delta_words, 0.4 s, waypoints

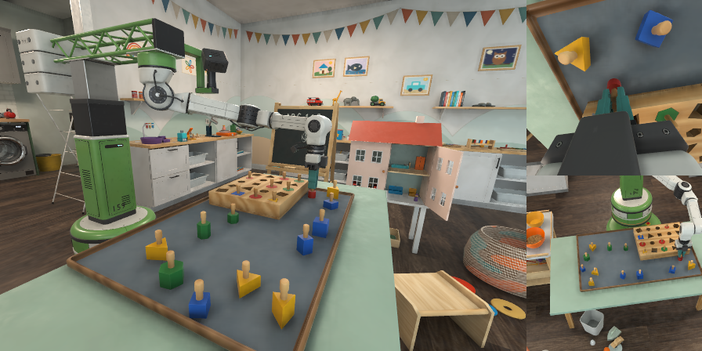R 199 250 878, 0 100 0, -43 0 -90, 13. Base. Camera 1050, 1 24 97, 100 -3 0

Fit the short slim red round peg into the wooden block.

R up 9 away 1 close 13
